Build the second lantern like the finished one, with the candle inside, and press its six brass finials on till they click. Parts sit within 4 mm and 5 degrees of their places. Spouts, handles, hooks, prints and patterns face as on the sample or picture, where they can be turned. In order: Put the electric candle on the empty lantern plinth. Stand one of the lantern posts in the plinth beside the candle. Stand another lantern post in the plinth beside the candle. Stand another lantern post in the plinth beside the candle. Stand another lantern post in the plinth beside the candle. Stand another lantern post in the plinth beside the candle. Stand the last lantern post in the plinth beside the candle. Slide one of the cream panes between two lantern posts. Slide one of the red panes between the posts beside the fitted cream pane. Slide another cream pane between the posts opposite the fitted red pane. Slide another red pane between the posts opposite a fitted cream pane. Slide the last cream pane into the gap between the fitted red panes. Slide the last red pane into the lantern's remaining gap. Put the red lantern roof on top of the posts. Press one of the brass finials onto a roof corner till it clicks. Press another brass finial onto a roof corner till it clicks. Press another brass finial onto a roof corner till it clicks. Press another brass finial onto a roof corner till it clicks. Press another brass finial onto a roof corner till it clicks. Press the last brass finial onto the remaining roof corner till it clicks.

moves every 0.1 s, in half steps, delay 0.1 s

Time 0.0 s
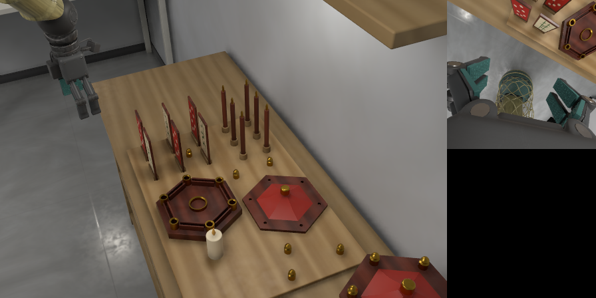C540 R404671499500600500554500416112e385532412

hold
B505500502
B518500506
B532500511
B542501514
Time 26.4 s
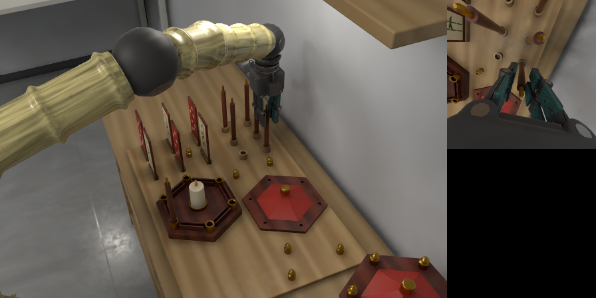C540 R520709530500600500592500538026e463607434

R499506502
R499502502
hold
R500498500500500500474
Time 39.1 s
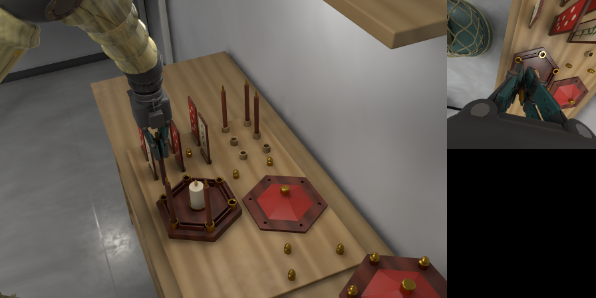C540 R451691475501600500592499539008e446549389

R495524497
R500512500
R500504500
hold
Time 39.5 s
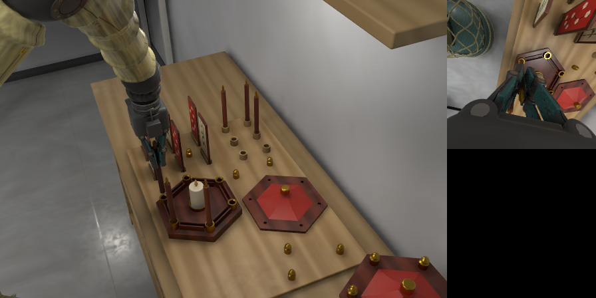C540 R450695474500600499592500539008e447550391

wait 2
R500504500
R500510500
R500514500
R500516500
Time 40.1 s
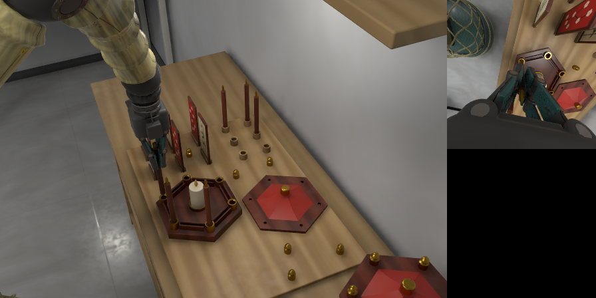C540 R450696474500600500592500539008e447551392

R500520500
R500524500
R500526500e513516510
R500526500500502500500e513516510
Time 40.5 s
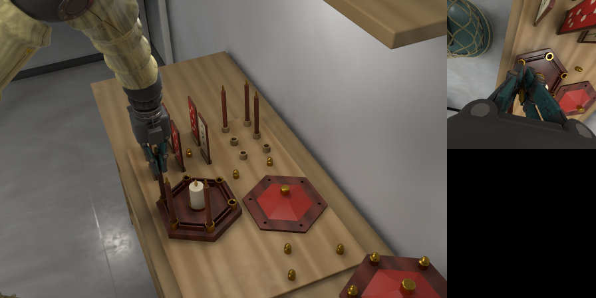C540 R450701475500600499592500539008e449554395

R500526500e508512514
R500524500e505510515
R500518500e503506511
R500512500e500504507
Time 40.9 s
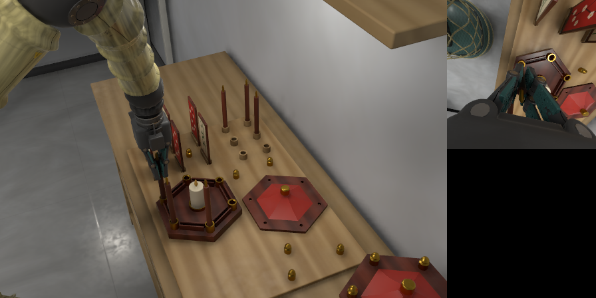C540 R450705475500600499593500538008e450555397

Re501504505
hold
hold
hold
R501510498500500500524
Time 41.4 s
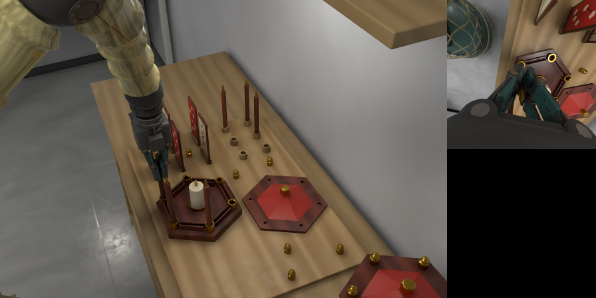C540 R450705475500600499593500538008e450555397

hold
hold
hold
R497496501
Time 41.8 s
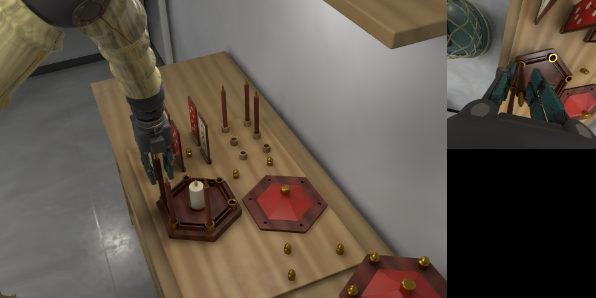C540 R451706474500600499593500538032e450556398

hold
R500494500
R500486500
R500466500
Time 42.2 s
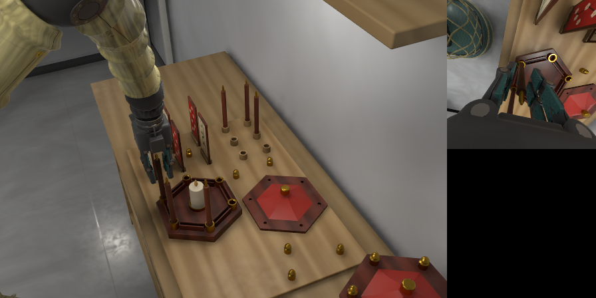C540 R450705474500600499593500538032e450555397

R499444502
R499424502
R502408504
R511406513500500500504e487478448
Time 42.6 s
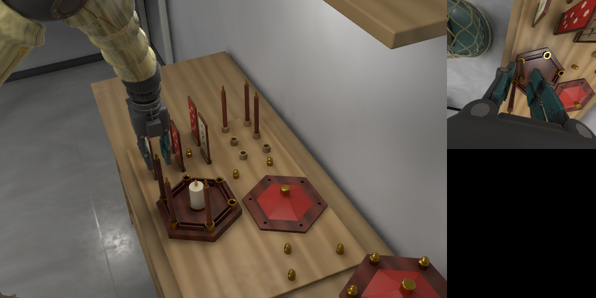C540 R451689475501600500593500538032e445548388

R524414526e495490462
R540432543e501500491
R553450560499500502500
R560472571
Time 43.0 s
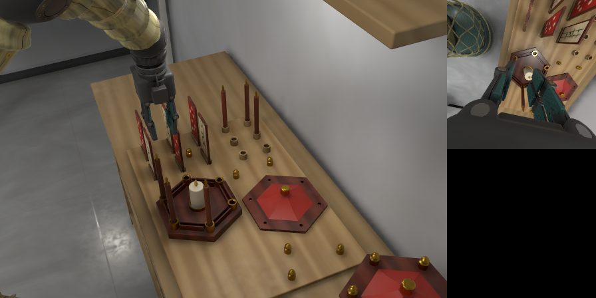C540 R458673483500600499593500538036e445548385

R566490577
R570502577
R568510576e525544562
R568514576e525550562
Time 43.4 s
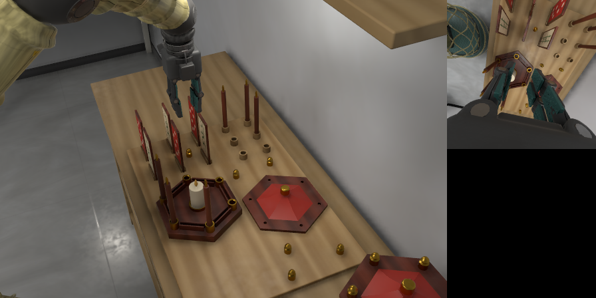C540 R473672500499600499592501538036e450556398

R568514576e520550564
R568514576e516552566
R568514576e514554569
R568514576e513560571
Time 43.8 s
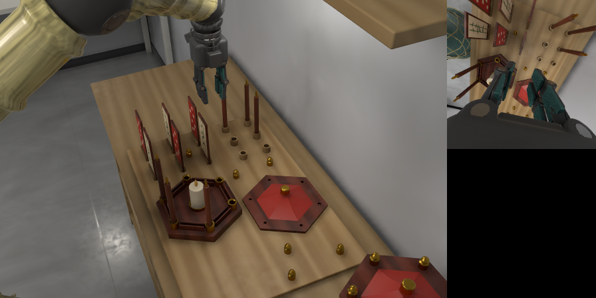C540 R487675517499600499592501538036e454568413

R568516576
R568518576
R568520576
R565524574
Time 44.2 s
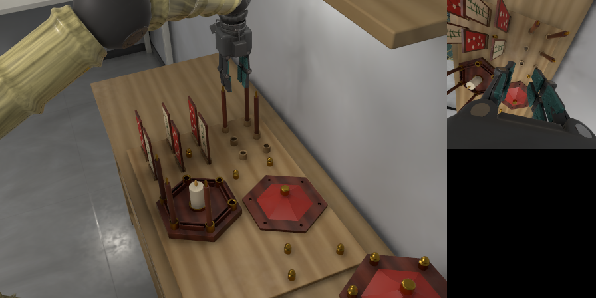C540 R502678534499600499592502538036e455583430

R561532570
R548538555
R532542536
R516538519
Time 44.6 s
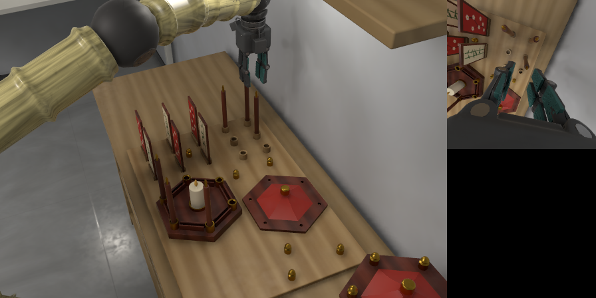C540 R512686546499600499592502538036e454600444

R506530509
R502518501e505512499
hold
hold
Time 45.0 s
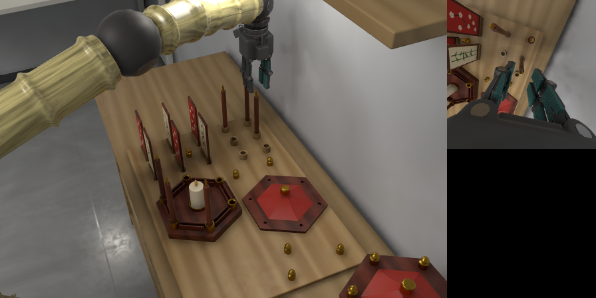C540 R513690547500600500592501538036e454604446

hold
R499500502
hold
hold
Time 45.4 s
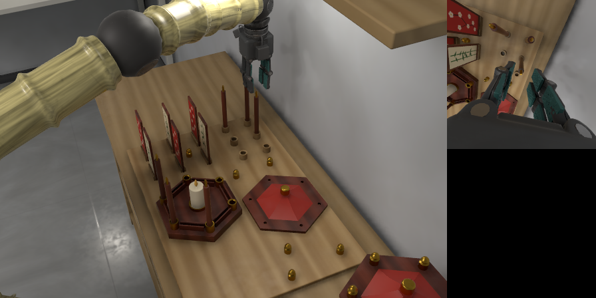C540 R513690547500600500592500538036e454604446

hold
R498510499500500500490
R498524499
R498544499
R499558502501500498500
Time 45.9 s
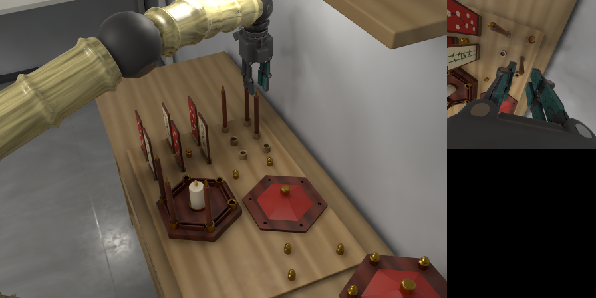C540 R513694546500600500592500538026e455606446

R499564502
R500558500
R501542498
R498528499
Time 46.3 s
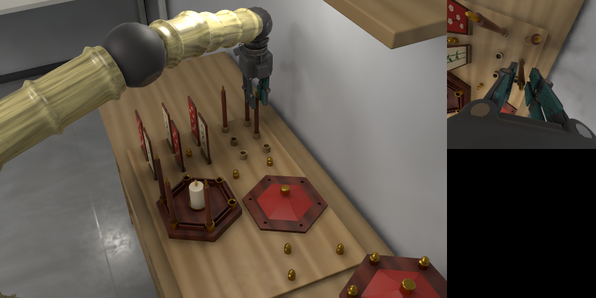C540 R513707547500600500592500538026e455613448

R498514499
R498506499
hold
R500500500500500500474
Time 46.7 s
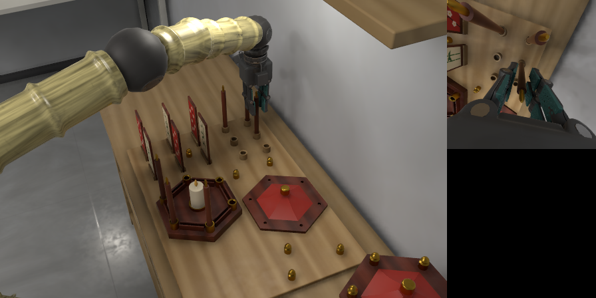C540 R513710546500600500592500538026e455614448

hold
hold
hold
R500496500
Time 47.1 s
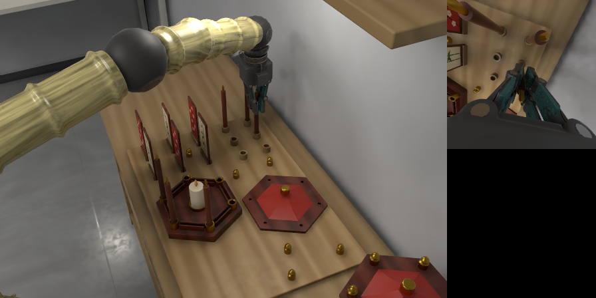C540 R513710547500600500592500538008e455614448

R500488500
R500474500
R498450496e505474489
R496430491
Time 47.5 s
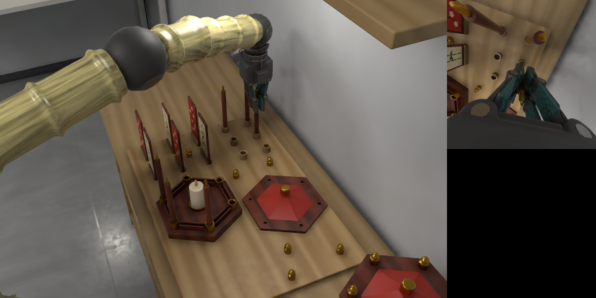C540 R513706546500600500592500538008e456610446

R493428470
R484436448
R481454423
R476472404499500502500
